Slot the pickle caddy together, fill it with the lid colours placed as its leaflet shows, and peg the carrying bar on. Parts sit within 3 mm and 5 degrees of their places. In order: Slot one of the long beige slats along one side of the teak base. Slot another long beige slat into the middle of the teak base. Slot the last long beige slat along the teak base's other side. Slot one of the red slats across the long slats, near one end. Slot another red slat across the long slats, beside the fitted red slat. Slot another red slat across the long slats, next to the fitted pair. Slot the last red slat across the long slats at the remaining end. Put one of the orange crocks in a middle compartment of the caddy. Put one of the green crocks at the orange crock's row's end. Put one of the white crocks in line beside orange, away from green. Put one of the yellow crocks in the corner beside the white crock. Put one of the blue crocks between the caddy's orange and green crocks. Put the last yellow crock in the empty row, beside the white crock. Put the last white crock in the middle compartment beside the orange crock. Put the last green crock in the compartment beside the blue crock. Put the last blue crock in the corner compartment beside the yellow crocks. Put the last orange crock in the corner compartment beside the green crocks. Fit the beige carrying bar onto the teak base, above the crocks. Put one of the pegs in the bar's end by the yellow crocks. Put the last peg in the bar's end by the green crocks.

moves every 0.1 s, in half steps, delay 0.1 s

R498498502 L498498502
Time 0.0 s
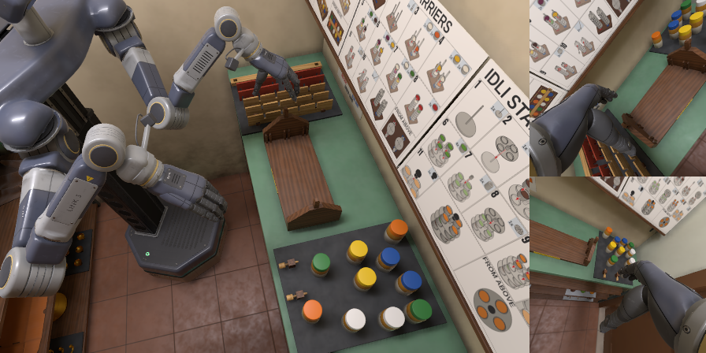C558 R454657333500600500598500482096t515488623i521606624m504606625r487607622l472604602e379647293 L500666426500600500402500518096t515512623i521394624m504394625r487393622l472396602e422665410

hold
Li501500500r500511501l500502501
L498500504i502500500m501500500r500542494l502524507
Li502500500m502500500r502563467l506554496
Lr503549448l507560468
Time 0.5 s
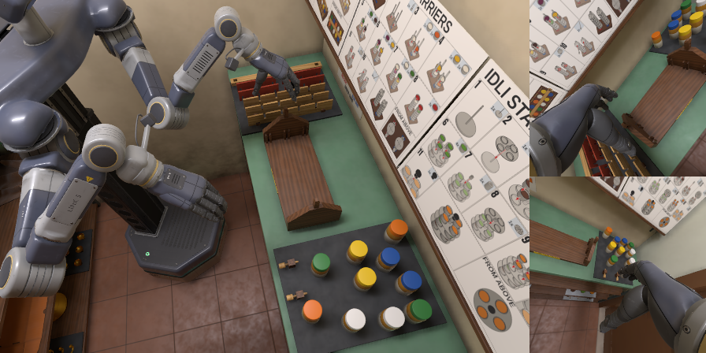C558 R454657333500600500598500482096t515488623i521606624m504606625r487607622l472604602e379647293 L500666426500600500402500518096t515512623i523395624m505394625r487425619l473412608e422665410

Lr502521458l505537455
Ll501510466
hold
Lr500500498l500498495
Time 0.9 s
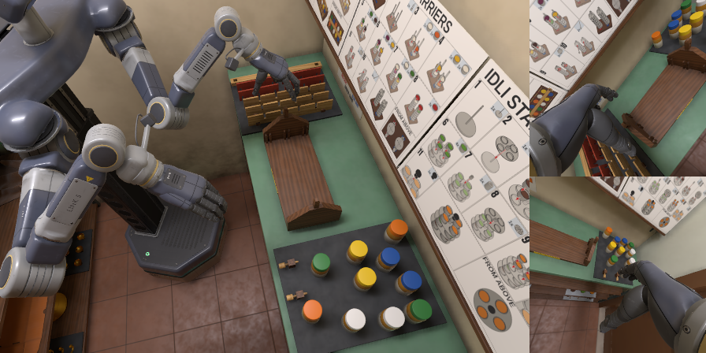C558 R454657333500600500598500482096t515488623i521606624m504606625r487607622l472604602e379647293 L500666426500600500402500518096t515512623i523394624m506394625r490460570l478462564e422665410

Lr500500498l500499497
Ri501500500r500489501l500498501 Lr500500498l501500498
Ri502500500m501500500r500458494l502476507 Lr500500498
Ri502500500m502500500r502437467l506446496 Lr500500498
Rm502500500r503451448l507440468
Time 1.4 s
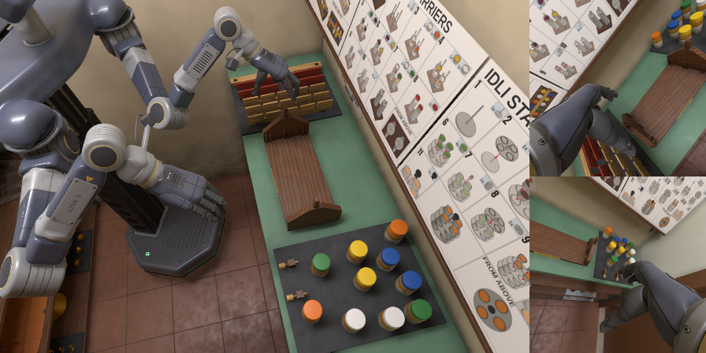C558 R454657333500600500598500482096t515488623i522605624m504606625r487588622l472597606e379647293 L500666426500600500402500518096t515512623i523394624m506394625r490460568l479461560e422665410

Rl505463455 Lr500499499
Rl501490466
hold
Rr500500498l500502495
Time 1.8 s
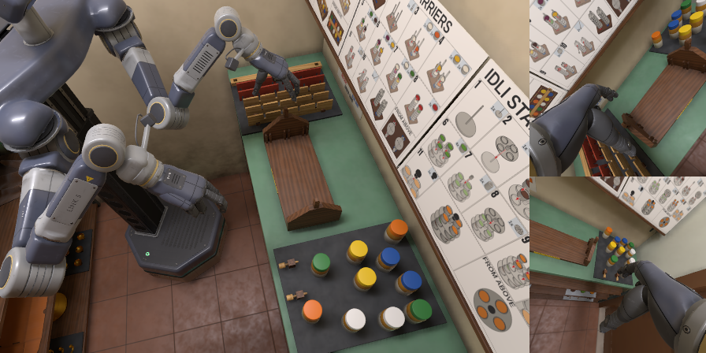C558 R454657333500600500598500482096t515488623i523606624m506606625r490539571l479538566e379647293 L500666426500600500402500518096t515512623i523394624m506394625r490460566l479461560e422665410

R498494504r500501496l501501497 L498494502
R498484504r500501496e502486500 L498484502e500486500
R498472504r500500498l500500499e500472500 L498472504e500472500
R498460504r500500499e502462500 L498460504e502462500
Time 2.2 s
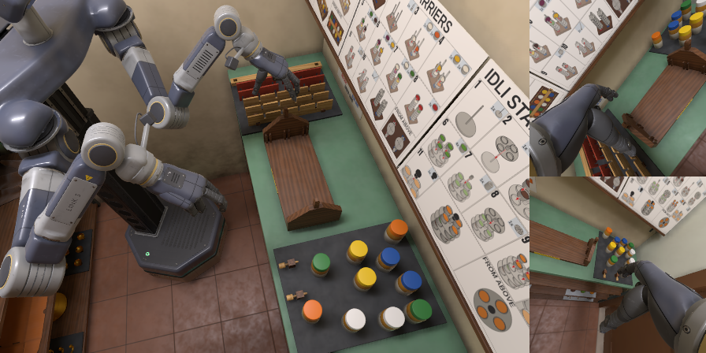C558 R454656333500600500598500482096t515488623i523606624m506606625r490540567l479539560e379646293 L500665425500600500402500518096t515512623i523394624m506394625r490460566l479461560e422664410

R498450504e506458500 L498450502e506456500
R498456502e504462500 L498456502e504460502
R498460502e502462500 L498460504e500462502
R498456502e502458500 L498458504e500458500
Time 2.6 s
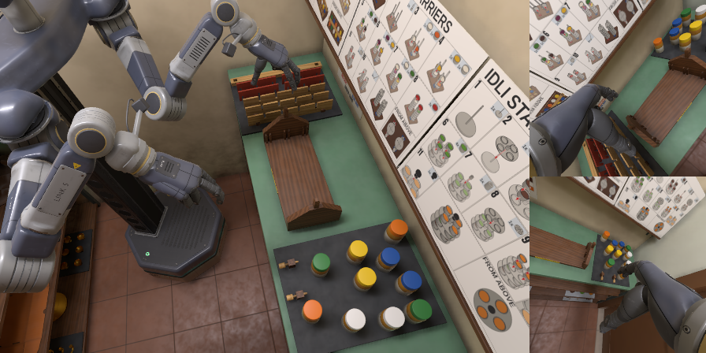C558 R454646333500600500598500482096t515488623i523606624m506606625r490540566l479539560e379637293 L500655425500600500402500518096t515512623i523394624m506394625r490460566l479461560e423655410

R498458504e502460500 L498460502e500460500
R498462504e500462500 L498462502e500462500
R498460502e500462500 L498460502e500462500
R498460502e502462500 L498460502e500462500
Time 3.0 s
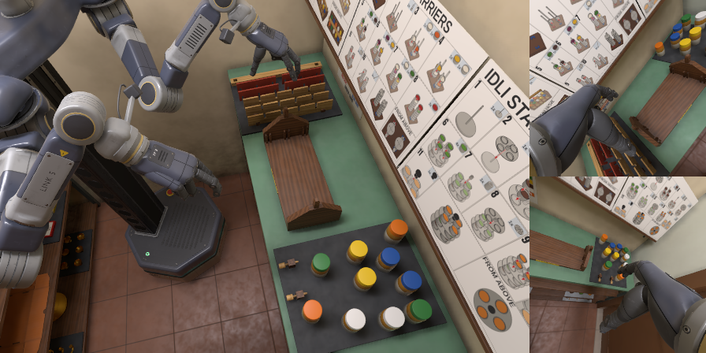C558 R454638333500600500598500482096t515488623i523606624m506606625r490540566l479539560e379628293 L500647426500600500402500518096t515512623i523394624m506394625r490460566l479461560e423646410

R498460502e502462500 L498460504e502462500
R498464504e502466500 L498466504e502466502
R498462504e502464500 L498464504e500464502
R498460504e500462500 L498460504e500460500
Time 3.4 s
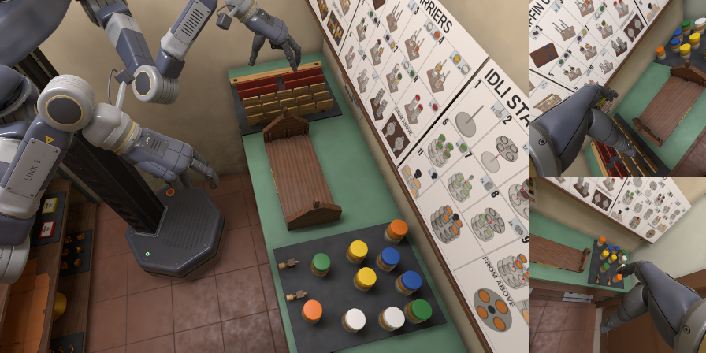C558 R454629333500600500598500482096t515488623i523606624m506606625r490540566l479539560e379620293 L500638425500600500402500518096t515512623i523394624m506394625r490460566l479461560e423638410

R498466504e500466500 L498466502e498464500
R498478502e498478500 L498478502e496476502
hold
hold
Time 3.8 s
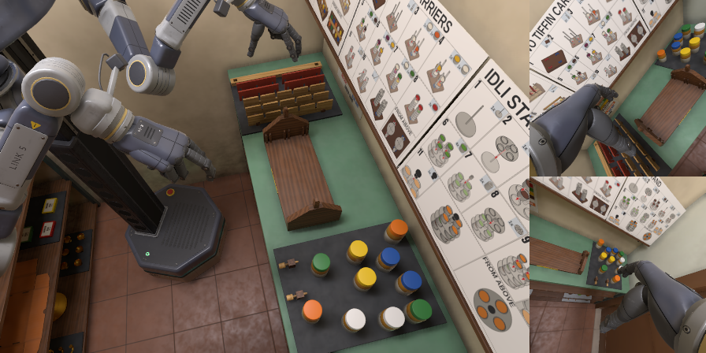C558 R454622333500600500598500482096t515488623i523606624m506606625r490540566l479539560e379612293 L500631425500600500402500518096t515512623i523394624m506394625r490460566l479461560e422630410

hold
R498496504
hold
R498504504500498498500t500501500i500497501 L496504510500498498500t500499500i500503501
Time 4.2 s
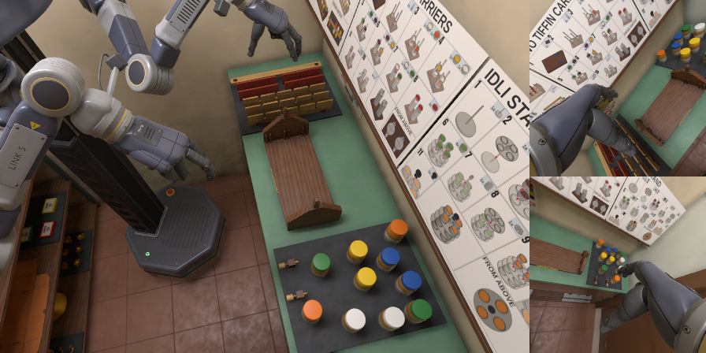C558 R454622333500600500598500482096t515488623i523606624m506606625r490540566l479539560e379612293 L500632425500600500402500518096t515512623i523394624m506394625r490460566l479461560e422630410

R500528504500490492500t500506502i500495502m500497501r500500499l500500499 L489522524498494492500t500494502i500505502m500503501r500500499l500499499
R502556504500484488500t500504501i500496501m500495500r499500500l501500500 L484542539498490488500t500496501m500505500l500499500
R502576504501478484500t500503501r499500500 L480558551499486484500t500497501
R504586504501474482500t500504500i501499499m500496499r500500501e439602522 L476568561499484480500t500494501m500501500
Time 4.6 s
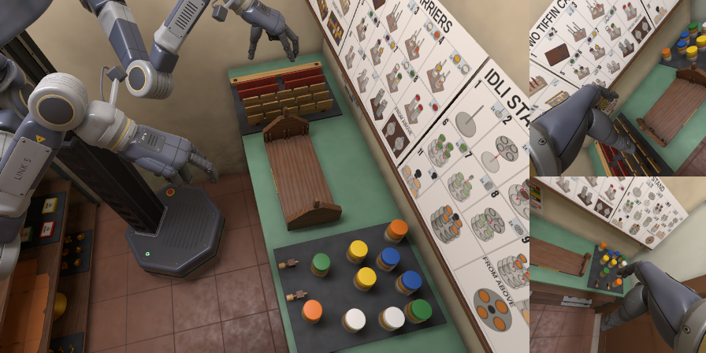C558 R455629333505600501599496488095t515492624i523601626m506603626r490540566l479539559e375621294 L499637430505600500401505513095t515508624i523399626m506397626r490460566l479461559e419637411

R504590506503472480500i501501499m500496500e433604535 L473574567501482480500t500499500i501497499m500501500
R506590506503472478500t500504500i501503498m500495500e432604549 L475572567501482480500t500496500i501500499m500505500l500501500
R506590506501472478500t500503500i500504498m500496500e436598560 L478568561499482480500t500497499m500504499e430576541
R506590504501474480500t500505500i500498498m500495500r500500499e441586566 L480562555499484482500t500496500i500506499m500505500
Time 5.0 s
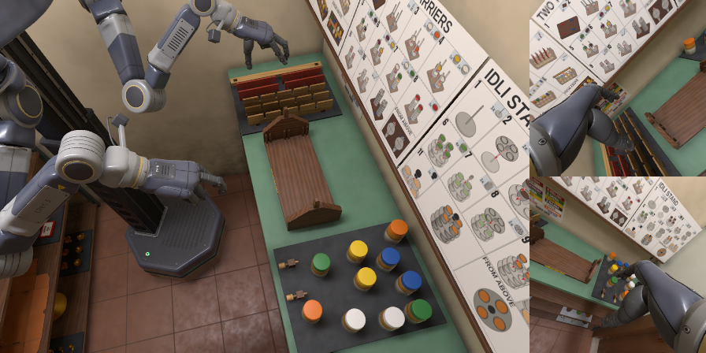C558 R457649334519598505598481509085t515496624i524595627m506598625r490540567l479539560e361643301 L494652443520598501402520501089t515505625i524401626m506400625r490460566l479461560e406656418

R506586504503474480500t500507501i500505499m500497500l500500499e451570564 L484548545501488486500t500496500i500504498m500505500r500500501
R506578504501476482500t500500499i500507498m500499500l499500500e462552557 L489532532500492490500t500491501i500498499m500506500r500500499l500500499
R504564502501482486500t500503500i500499499m500496500l499500500 L493516516t499500500i500493499m500501500r500500501l501500500
R502544502500486490500i500492499l500500501 Lt500496500i500503500m500502500r500499500
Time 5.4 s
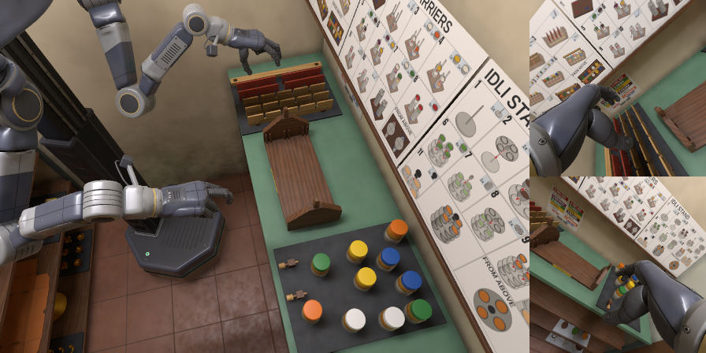C558 R459668335531594511590467527080t515502625i524600626m506594625r490540566l479539559e350659315 L492663453531595503405531491077t515498625i524406626m506407625r490460566l478461559e393668427

R500522500i500492499l501500500 Lt501486500i499512500m500507500r500500498l500499498
Rt500509500i500501500m500495500 L498500502t500502499i500500499m501500500r500500499l500500499
Rt500499500i500504500m501500500 Lt500506499i500499499m501498500r500500501l500500501
Rt500498500i500497500m500501500 Lm500496500
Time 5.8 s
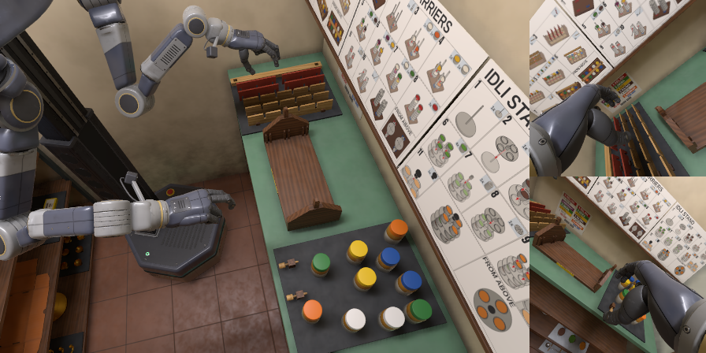C558 R460674335535593513587463533071t515506625i523593626m506589625r490540566l479539560e348662319 L491664453531595503405531491064t516490625i523410626m506411625r490460564l479461558e393668428

Rm500502500 Lr500500501l500500501
hold
R496496504 L498498504i500499500
R496496506
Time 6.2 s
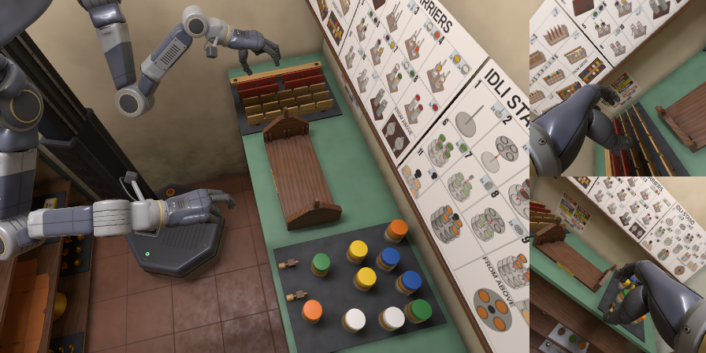C558 R460674335535593513587463532071t515504625i523590626m506590625r490540566l479539560e348662319 L491664453531595503405531491075t515498624i523408625m506408625r490460566l479461560e393668428

hold
hold
hold
Le501512520
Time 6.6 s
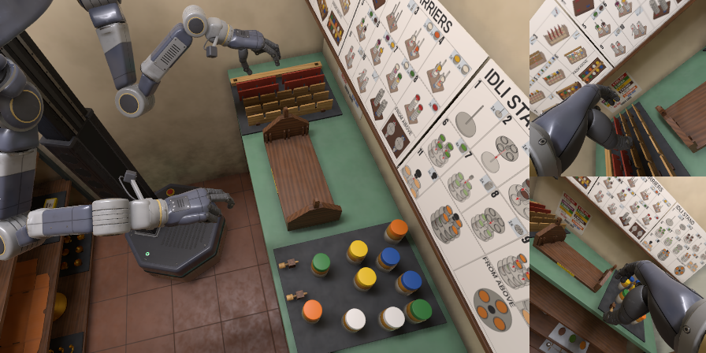C558 R460674335535593513587463532071t515504625i523590626m506590625r490540566l479539560e348662319 L491663453531595503405531491076t515498624i523407625m506407625r490460566l478461560e393668428

Le504528546
Le508532558
Le508530558
L498500504e508524554
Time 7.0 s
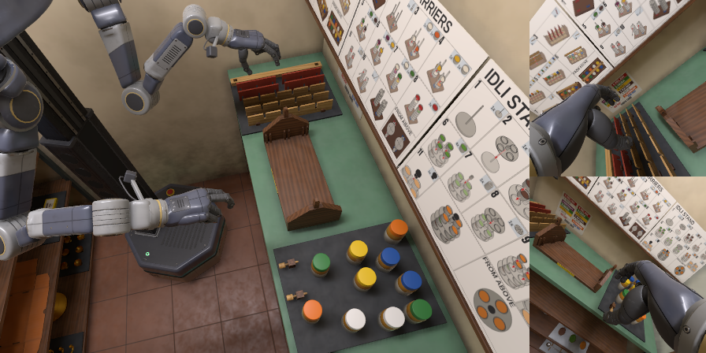C558 R460674335535593513587463532071t515504625i523590626m506590625r490540566l479539560e348662319 L491663453531595503405531491076t515498624i523407625m506407625r490460566l478461560e394673436

Le508518550
Le508516546
Le508512542
Le509510538
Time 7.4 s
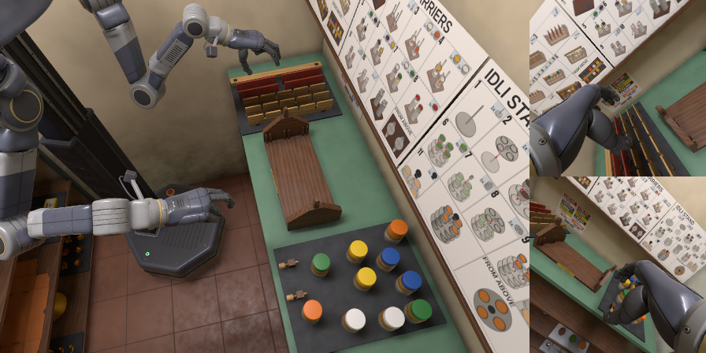C558 R460674335535593513587463532071t515504625i523590626m506590625r490540566l479539560e348662319 L491664454531595503405531491076t515498624i523407625m506407625r490460566l478461560e396677448

Le509508536
Le507506534
Le507504532
Le507504528
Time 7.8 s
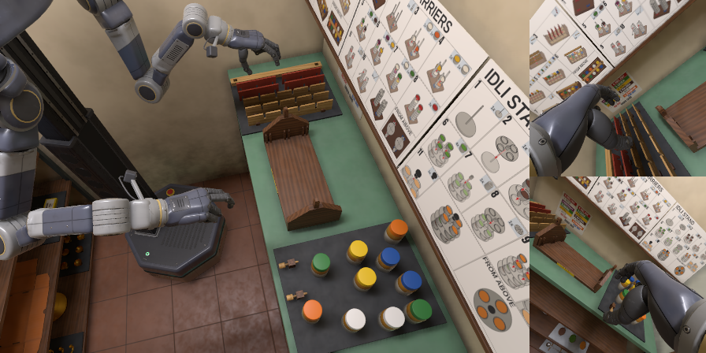C558 R460674335535593513587463533071t515504625i523590626m506590625r490540566l479539560e348662319 L491663454531595503405531491076t515498624i523407625m506407625r490460566l478461560e397679456

hold
hold
hold
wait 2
L498498502
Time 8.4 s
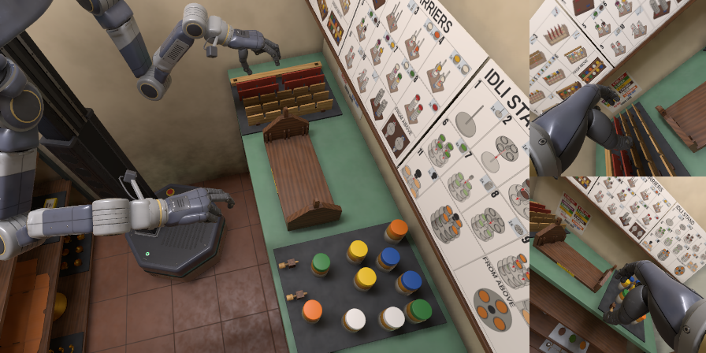C558 R460674335535593513587463532071t515504625i523590626m506590625r490540566l479539560e348662319 L491664454531595503405531491076t515498624i523407625m506407625r490460566l478461560e398680460

L500494500498498498500e506500510
L502492500e509500518
L502492502498500498500e511500518
L502490500e513500521
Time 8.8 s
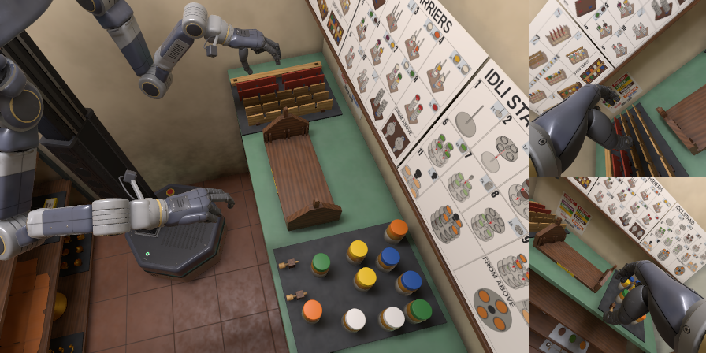C558 R460674335535593513587463532071t515504625i523590626m506590625r490540566l479539560e348662319 L492662453532595503406532490076t515498624i523407625m506407625r490460566l478461560e399679462

L502490500500500498500e513500527
L502494500500500498500e511498530
Le509500530
L496502502e509500532
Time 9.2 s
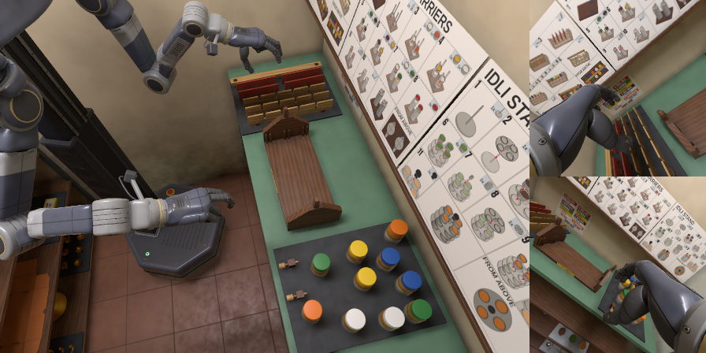C558 R460674335535593513587463532071t515504625i523590626m506590625r490540566l479539560e348662319 L493661453533594502406534490076t515498624i523407625m506407625r490460566l478461560e402679467

L496504504e507498532
L494506504502500502500e503498528
L494510504e503498526
L494510504500500502500e501498522
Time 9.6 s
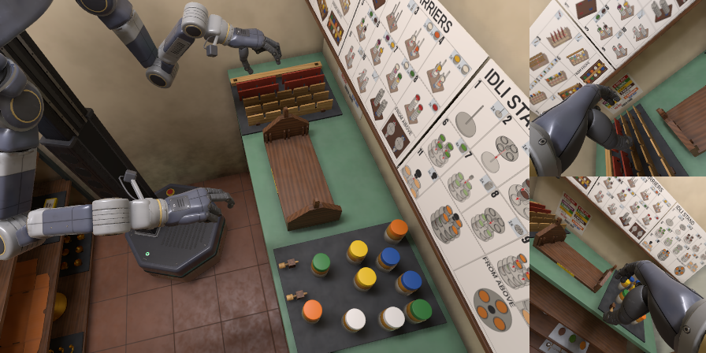C558 R460674335535593513587463533071t515504625i523590626m506590625r490540566l479539560e348662319 L492662453533594503406533491076t515498624i523407625m506407625r490460566l478461560e403679474

L494508504500500502500e501498516
L496504504500500502500e502498508
Le502498504
hold
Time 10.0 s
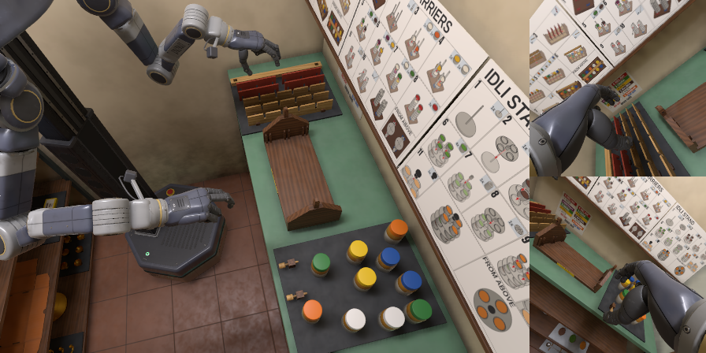C558 R460674335535593513587463532071t515504625i523590626m506590625r490540566l479539560e348663319 L491664454531595503405531491076t515498624i523407625m506407625r490460566l478461560e403679477

hold
hold
Re509516518
Re520538543
Re530546555
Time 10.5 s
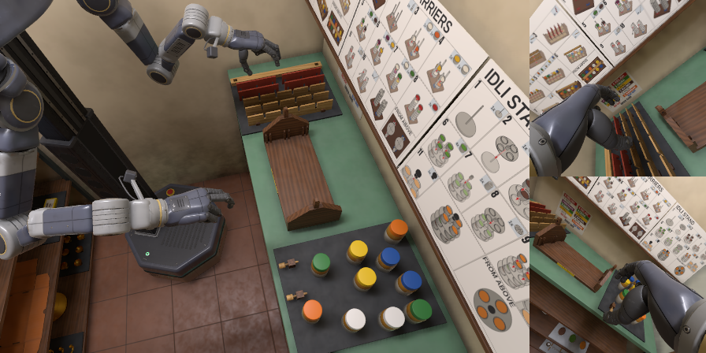C558 R460674335535593513587463533071t515504625i523590626m506590625r490540566l479539560e348664321 L491664453531595503405531491076t515498624i523407625m506407625r490460566l478461560e403679478

Re532542555
Re534534551
Re534530549
Re532524545
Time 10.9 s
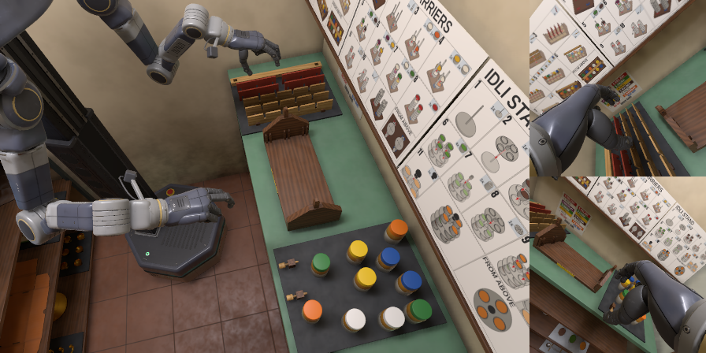C558 R460674335535593513587463532071t515504625i523590626m506590625r490540566l479539560e355673333 L491664454531595503405531491076t515498624i523407625m506407625r490460566l478461560e403679478

Re530518541
Re529514537
Re527512533
Re521508523
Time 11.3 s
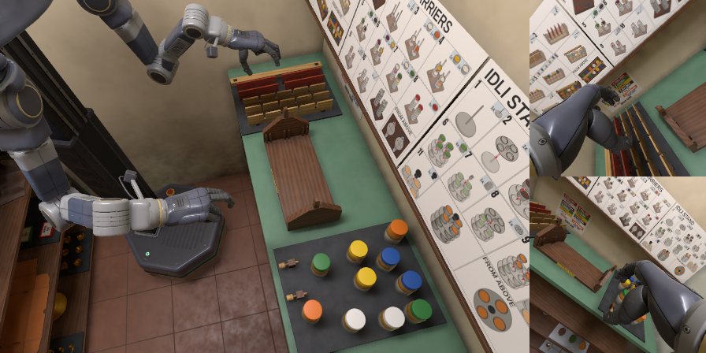C558 R460674335535593513587463532071t515504625i523590626m506590625r490540566l479539560e361678343 L491664454531595503405531491076t515498624i523407625m506407625r490460566l478461560e403679478

hold
hold
hold
hold
R498498500
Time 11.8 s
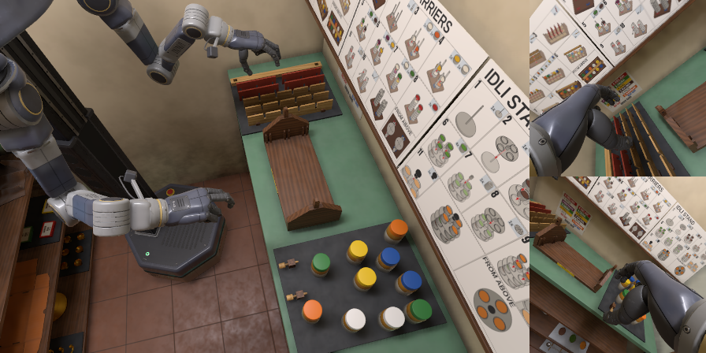C558 R460674335535593513587463532071t515504625i523590626m506590625r490540566l479539560e364679346 L491664454531595503405531491076t515498624i523407625m506407625r490460566l478461560e403679478

R500494498498500498500e508500502
R502492498e514502505
R504490498498500498500e516502505
R504488496496500496500e518500505
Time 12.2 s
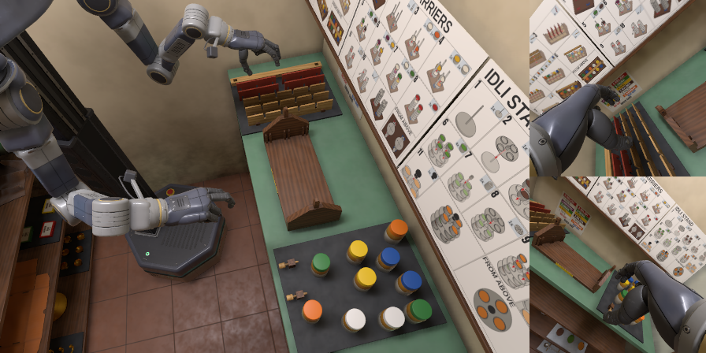C558 R460673335535593512587462533071t515504625i523590626m506590625r490540566l479539560e365679346 L491664454531595503405531491076t515498624i523407625m506407625r490460566l478461560e403679478

R504488496e520500509
R504488496496500498500e524500511
R506488496496500496500e526502513
R504488496e525502515
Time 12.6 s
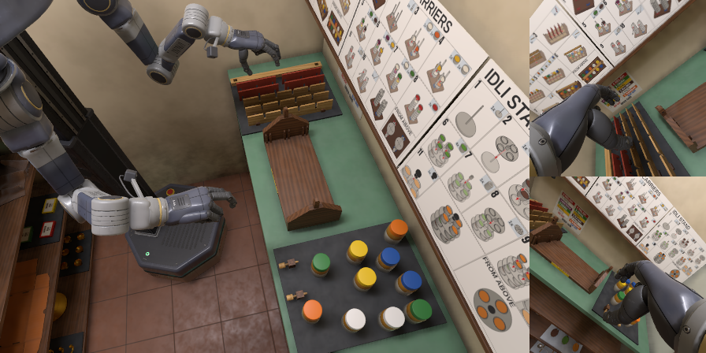C558 R462670333538592510586461534071t515504625i523590626m506590625r490540566l479539560e369679348 L491664454531595503405531491076t515498624i523407625m506407625r490460566l478461560e403679478

R502490498e525500519
R502494500500500498500e525500521
Re523502525
R496502502e521502525
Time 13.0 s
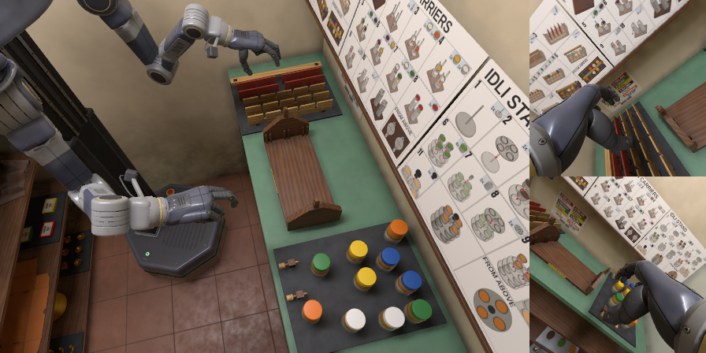C558 R463669333539592510585460534071t515504625i523590626m506590625r490540566l479539560e375680353 L491664454531595503405531491076t515498624i523407625m506407625r490460566l478461560e402679478

R494504504500500502500e519500525
R494508504502500502500e517500525
R494510506504500502500e513500523
R492512508504500504500e511500522
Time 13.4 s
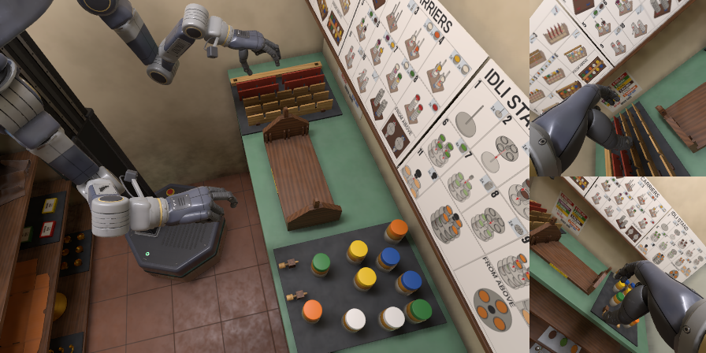C558 R462670333538592511585460534071t515504625i523590626m506590625r490540566l479539560e379680358 L491664454531595503405531491076t515498624i523407625m506407625r490460566l478461560e403679478

R490512506502500504500e509500520
R490512506502500504500e507500518
R492510506e505500514
R494508504502500502500e504500510
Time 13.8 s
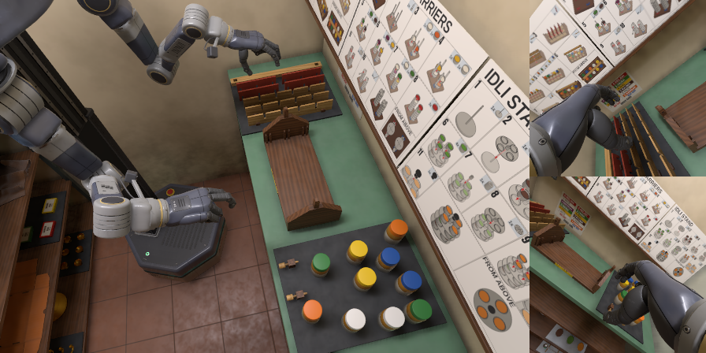C558 R461673335535593513587462533071t515504625i523590626m506590625r490540566l479539560e381680363 L491664454531595503405531491076t515498624i523407625m506407625r490460566l478461560e403679478

R494504504e504498506
R496502502
hold
hold
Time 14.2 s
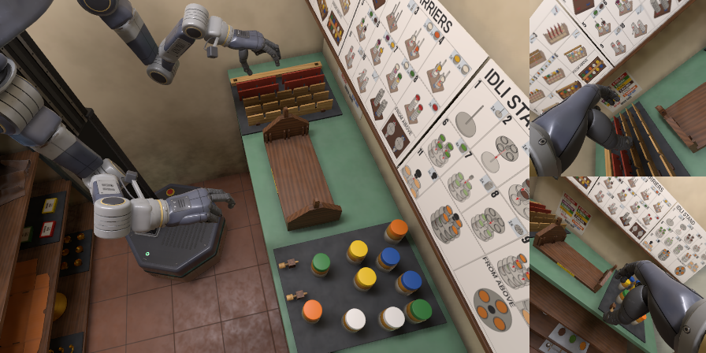C558 R460674335535593513587463533071t515504625i523590626m506590625r490540566l479539560e381680365 L491664454531595503405531491076t515498624i523407625m506407625r490460566l478461560e403679478

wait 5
B501499501
B504494505
B509485512
B516476519
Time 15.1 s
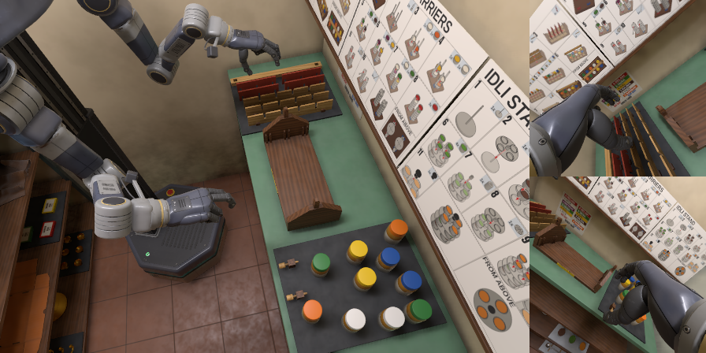C558 R461674335535593513587463533071t515504625i523590626m506590625r490540566l479539560e382680364 L491664454531595503406531490076t515498624i523407625m506407625r490460566l478461560e403679477

B522468526
B527461532
B531455537
B534451540
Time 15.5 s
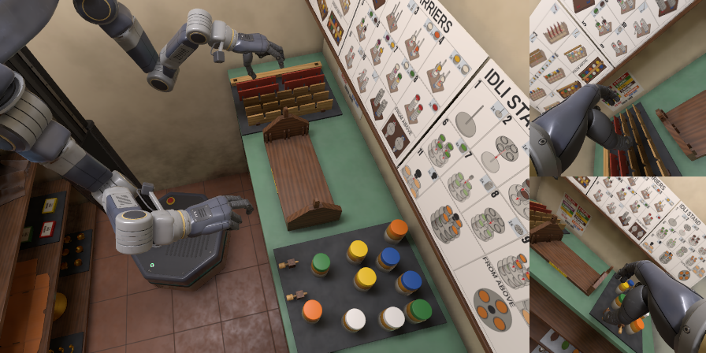C558 R474674329534593516584463540071t515504625i523590626m506590625r490540566l479539560e393680351 L495664449531595505407531483076t515498624i523407625m506407625r490460566l478461560e405679466

B537448543
B538447544
B538447544
B536448543
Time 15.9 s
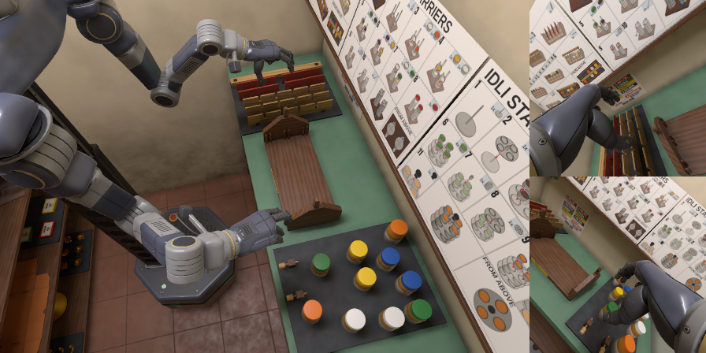C558 R497674320531593520578463550071t515504625i523590626m506590625r490540566l479539560e414680332 L503664442530595510410531471076t515498624i523407625m506407625r490460566l478461560e411679447

B534451540
B530456536
B526463531
B521470525
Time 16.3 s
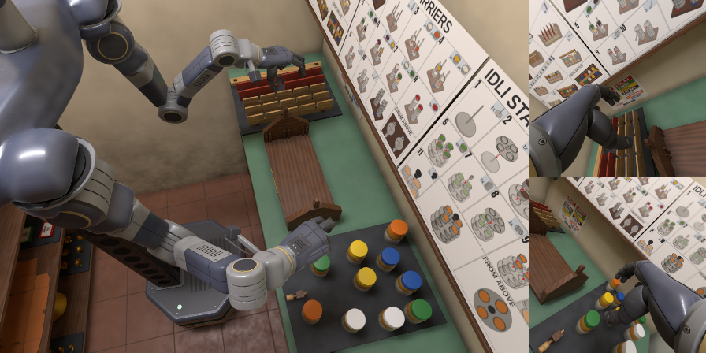C558 R521675314528593524571463559071t515504625i523590626m506590625r490540566l479539560e436680316 L511664436528595513414531460076t515498624i523407625m506407625r490460566l478461560e419679430

R494496506 B515477518
B509486511
hold
hold
